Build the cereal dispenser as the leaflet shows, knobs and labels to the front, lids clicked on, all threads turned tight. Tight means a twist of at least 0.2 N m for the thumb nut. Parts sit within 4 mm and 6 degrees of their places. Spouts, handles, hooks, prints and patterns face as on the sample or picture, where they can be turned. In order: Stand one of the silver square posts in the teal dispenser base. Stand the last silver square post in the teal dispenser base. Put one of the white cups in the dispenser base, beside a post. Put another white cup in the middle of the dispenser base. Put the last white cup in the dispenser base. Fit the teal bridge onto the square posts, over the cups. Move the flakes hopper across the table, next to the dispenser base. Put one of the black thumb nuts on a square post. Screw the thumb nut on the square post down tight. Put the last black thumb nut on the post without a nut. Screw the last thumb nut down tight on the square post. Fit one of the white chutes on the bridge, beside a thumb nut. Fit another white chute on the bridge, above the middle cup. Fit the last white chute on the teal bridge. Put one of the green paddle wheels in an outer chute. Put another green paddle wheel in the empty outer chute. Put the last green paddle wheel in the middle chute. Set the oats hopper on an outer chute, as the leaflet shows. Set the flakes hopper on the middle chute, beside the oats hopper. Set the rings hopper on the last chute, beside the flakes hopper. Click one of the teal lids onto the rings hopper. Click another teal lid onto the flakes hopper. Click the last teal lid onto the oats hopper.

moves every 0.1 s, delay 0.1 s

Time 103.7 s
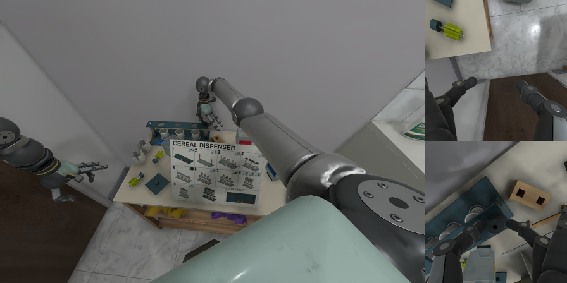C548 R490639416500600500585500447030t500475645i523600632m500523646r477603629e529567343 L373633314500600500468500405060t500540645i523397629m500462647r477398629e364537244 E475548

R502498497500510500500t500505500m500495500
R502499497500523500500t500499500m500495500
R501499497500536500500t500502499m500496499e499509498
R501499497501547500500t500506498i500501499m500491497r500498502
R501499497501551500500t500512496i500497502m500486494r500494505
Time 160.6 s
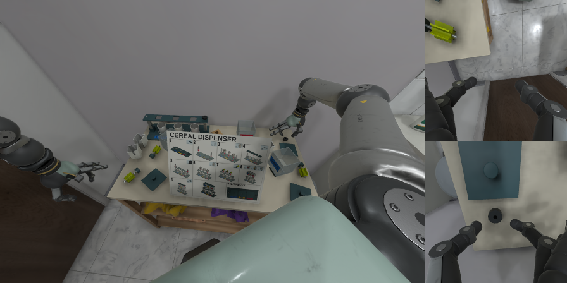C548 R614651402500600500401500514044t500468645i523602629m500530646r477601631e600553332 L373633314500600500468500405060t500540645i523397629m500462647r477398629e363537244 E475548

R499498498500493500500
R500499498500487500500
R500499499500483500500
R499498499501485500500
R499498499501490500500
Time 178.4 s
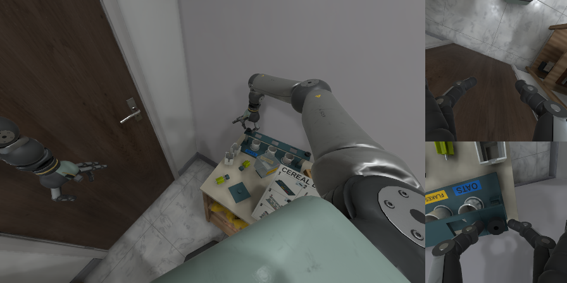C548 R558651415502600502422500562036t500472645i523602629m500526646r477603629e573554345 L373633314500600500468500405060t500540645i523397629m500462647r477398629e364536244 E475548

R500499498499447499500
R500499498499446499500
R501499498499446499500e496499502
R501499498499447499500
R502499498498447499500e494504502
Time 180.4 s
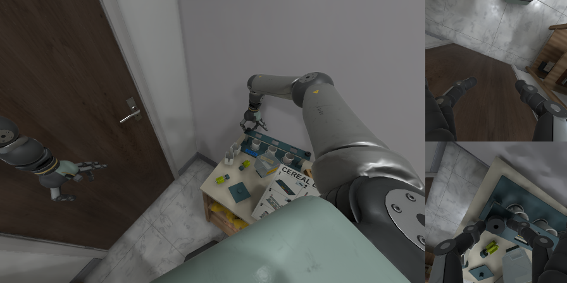C548 R558651415502600502600498506030t500475645i523602629m500523647r477603629e572550345 L373632314500600500468500405060t500540645i523397629m500462647r477398629e364536244 E475548

Rt500505500m500494500
R500499499t500505500m500497500
Rt500503499i500499501m500493498
R500499499500502500500t500507497i500497503m500487495r500497503
R500499499500511500500t500510496i500494505m500481492r500493506
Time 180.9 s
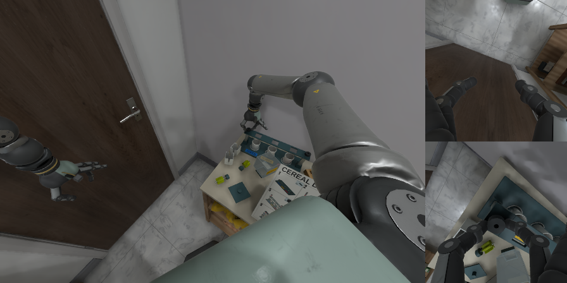C548 R558651415502600502599498511023t500479645i523602629m500520648r477603629e572550345 L373632314500600500468500405060t500540645i523397629m500462647r477398629e364536244 E475548

R500499499501523500500i500494505m500483493
R499499498501537500500t500511496i500494505m500482493r500493505
R500499498501548501500i500494505r500494505
R500499498502553501500i500493505r500493505
R500499498502553501500i500493504r500493504
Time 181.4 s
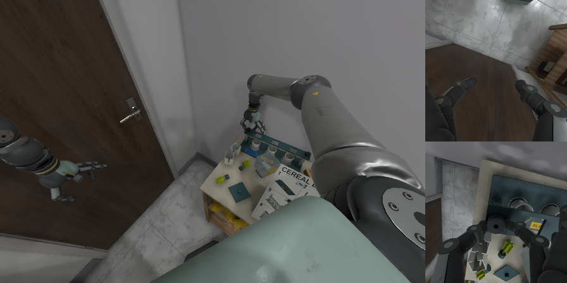C548 R558651415502600501591499459021t500480645i523595636m500518647r477594636e572553345 L373632314500600500468500405060t500540645i523397629m500462647r477398629e364536244 E475548

R500498498501553501500i500493504r500494504
R500499498501554501500i500493504r500495503
R500499498502554501500i500493504r500494503
R500498497502553501500i500493504r500496502e498504501
R500499497502553501500
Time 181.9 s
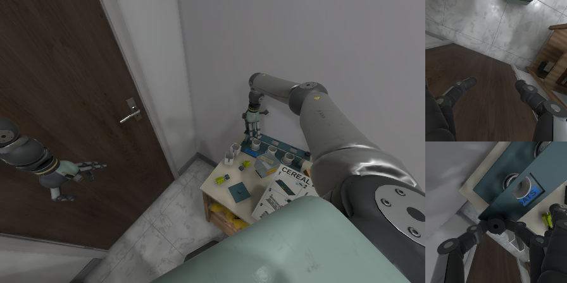C548 R558651415502600502515501401021t500480645i523584642m500518647r477585642e573557344 L373632314500600500468500405060t500540645i523397629m500462647r477398629e364536244 E475548

R500499498502554501500i500496502r500497501e494501502
R500498498501554501500
R499498498501554501500e492499501
R499499498502553501500r500497501
R500498498502554501500e497501501
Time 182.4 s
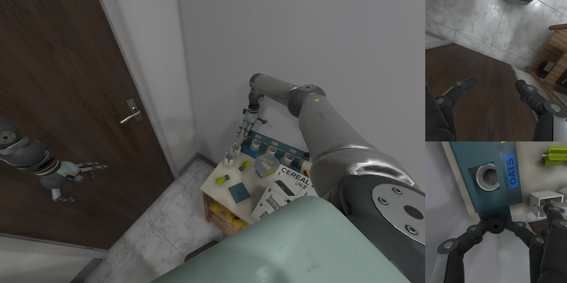C548 R558652415502600501425502434021t500480645i523579645m500518647r477580644e572558345 L373633314500600500468500405060t500540645i523397629m500462647r477398629e364537244 E475548

R500499498501554501500
R500499498501553501500e491501503
R499499498502553501500
R500498498502553501500e496500502
R500499498501553501500
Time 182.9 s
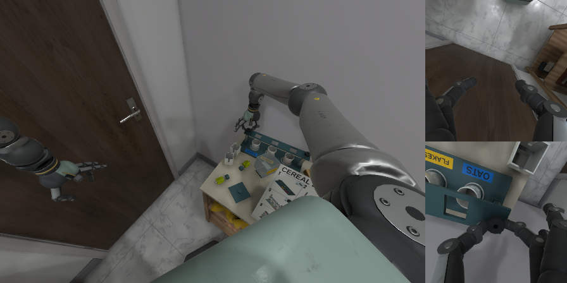C548 R557651415502600502404501529021t500479645i523579645m500518647r477578645e572558345 L373632314500600500468500405060t500540645i523397629m500462647r477398629e364536244 E475548

R500499499501553501500e491501501
R500499498502553501500e496499502
R500498498502552501500
R499499498501542501500e494502500
R499499499501531500500
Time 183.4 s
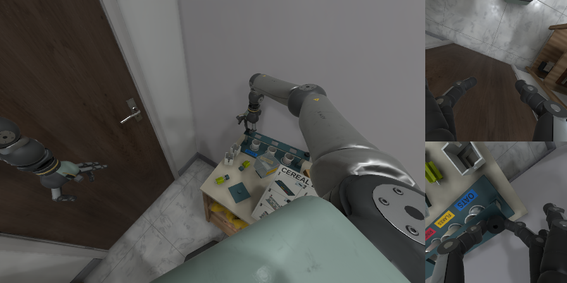C548 R558652415502600502472499596021t500479645i523579645m500518647r477578645e572559345 L373633314500600500468500405060t500540645i523397629m500462647r477398629e364537244 E475548

R499498499501517500500
hold
hold
Rt500509497m500488496
Rt500503499m500496499
Rt500499500m500501500
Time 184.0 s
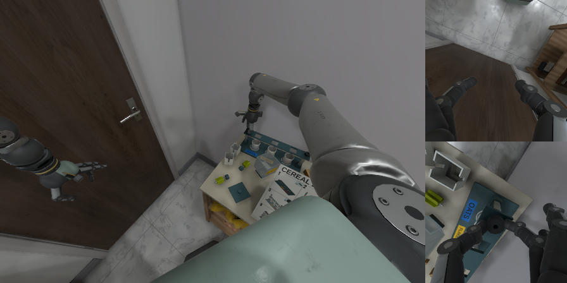C548 R558652415502600502501498600022t500479645i523579645m500518647r477578645e572558345 L373632314500600500468500405060t500540645i523397629m500462647r477398629e363536244 E475548

hold
Rt500499500m500501500
hold
Rt500497500m500503500
Rt500494500i500508496m500507500r500508496
Rt500494500i500514492r500516491
Rt500497500i500515491r500517491
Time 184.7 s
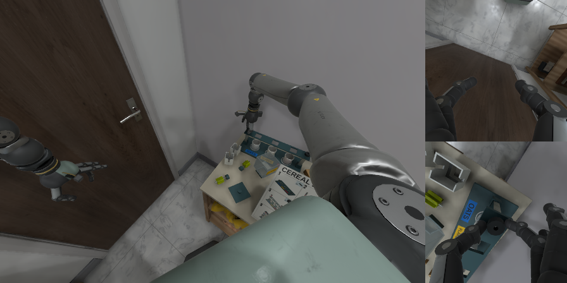C548 R557652415502600502500498600029t500475645i523580644m500522647r477579644e572558345 L373633314500600500468500405060t500540645i523397629m500462647r477398629e364536244 E475548

Ri500513491r500513492
Ri500511491r500510492
R501499498500498500500i500509493
R500499498500489500500r500506495
R500499497499477500500r500506495e494495502
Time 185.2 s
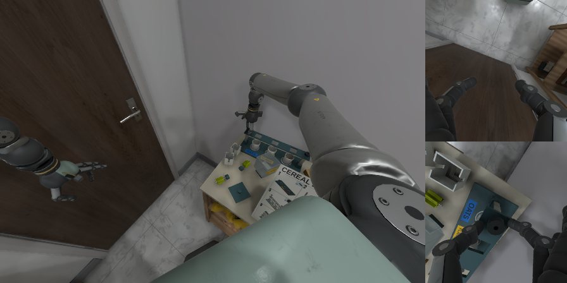C548 R558652415502600502499498600037t500472645i523600631m500526647r477597634e572558345 L373633314500600500468500405060t500540645i523397629m500462647r477398629e364536244 E475548

R500499497499463499500
R500499498499452499500
R500499498499448499500
R500499497499447499500
R500499497499446499500
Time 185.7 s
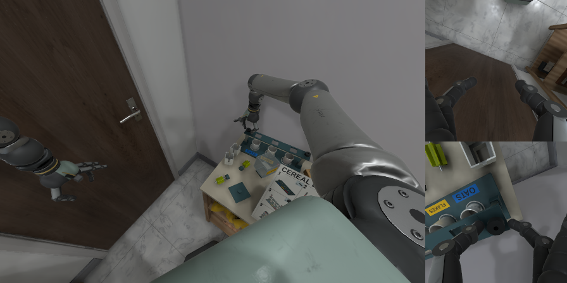C548 R557652415502600502434500575037t500472645i523602629m500526647r477602630e572555345 L373632314500600500468500405060t500540645i523397629m500462647r477398629e364536244 E475548

R501499498498446499500
R501498498498446499500
R500498498499447499500e496500501
R500499498499446499500
R501500498499447499500e496503501
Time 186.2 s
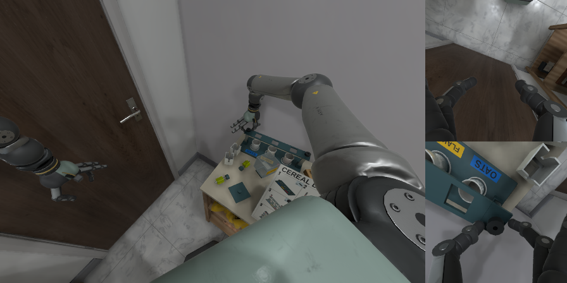C548 R558651415502600502401502483037t500472645i523602629m500526647r477602629e572551345 L373633314500600500468500405060t500540645i523397629m500462647r477398629e364536244 E475548

R500499498499446499500e497505501
R501499498499446499500
R501499498499447499500e495501501
R500498498499446499500e495502501
R501500498498446499500e493506501
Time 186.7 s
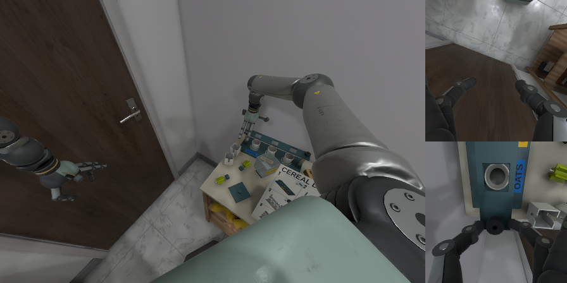C548 R558653415502600502470502405037t500472645i523602629m500526647r477602629e572553345 L373634314500600500468500405060t500540645i523397629m500462647r477398629e364537244 E475548

R501500499498446499500
R500498499499447499500e496502502
R500498499499446499500e495503502
R501500498499446499500e495503501
R500498499499445499500e495503502
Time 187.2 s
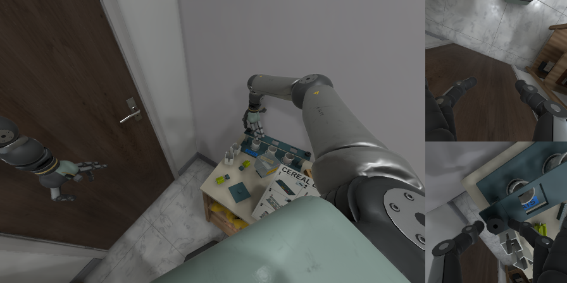C548 R558651415502600501557500418037t500472645i523602629m500526647r477602629e572551345 L373632314500600500468500405060t500540645i523397629m500462647r477398629e364536244 E475548

R500498499499447499500
R500499498499448499500t500502500m500498500
R500498499499457499500t500506500m500494500
R500499498499469500500
R500499498500484500500t500506500m500494500
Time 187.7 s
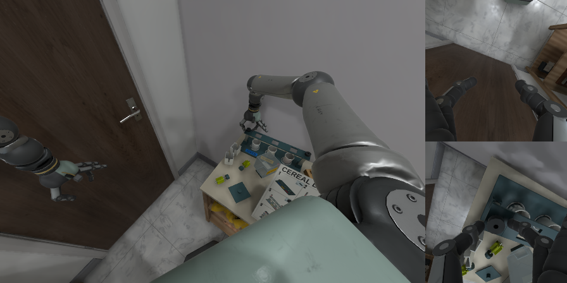C548 R558651415502600502600498498033t500473645i523602629m500524647r477602629e571549345 L373632314500600500468500405060t500540645i523397629m500462647r477398629e364536244 E475548

Rt500506500m500494500
Rt500506500m500499500
Rt500502499m500497499
R500499499500502500500t500505498i500499501m500490497r500499501
R500499499500511500500t500509496i500495504m500483493r500495504
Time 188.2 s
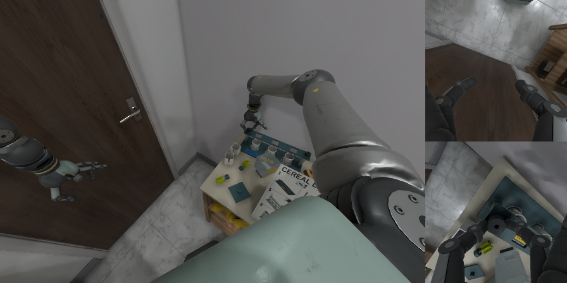C548 R558651415502600502599498513024t500479646i523602629m500521647r477602629e572548345 L373632314500600500468500405060t500540645i523397629m500462647r477398629e364536244 E475548

R500499499500523501500t500510496i500493506m500482493r500492507
R500499498501537501500t500511496m500482493
R500498498502548501500i500494505r500494505
R500498498502553501500i500493505m500483494r500494505
R500498498501554501500
